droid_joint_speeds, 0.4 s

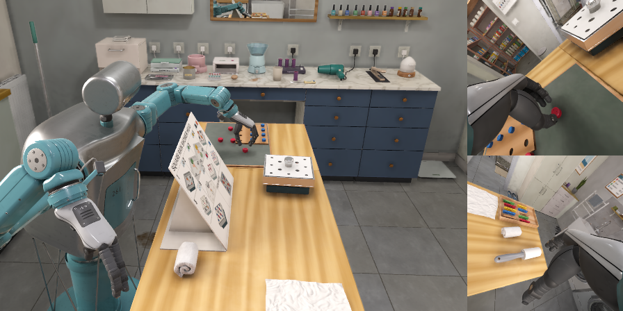R joints 145 84 -82 95 -106 105 -148, 465 -553 1072, 0 0 -100, 87 -50 0, 96, tips 15 -12 123, 21 106 124, 4 106 125. L joints 105 97 -78 122 68 -72 48, 485 472 884, 1 0 -100, -94 -34 -1, 27, tips 15 -26 124, 24 -67 125, 6 -68 125. Torso joints 135. Base. Camera 836 -1047 1588, -23 87 -44, 97 26 1

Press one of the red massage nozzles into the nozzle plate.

[0.00, 0.00, 0.00, 0.00, 0.00, 0.00, 0.00, 0.00, 0.000, 0.000, 0.000, 0.000, 0.000, 0.000, 0.000, 0.000, 0.000, -0.05, 0.02, -0.05, 0.02, -0.06, 0.08, 0.04, 0.71, 0.000, 0.004, 0.001, 0.001, -0.003, 0.001, 0.000, -0.003, 0.001, 0.000, 0.000, 0.000, 0.000]
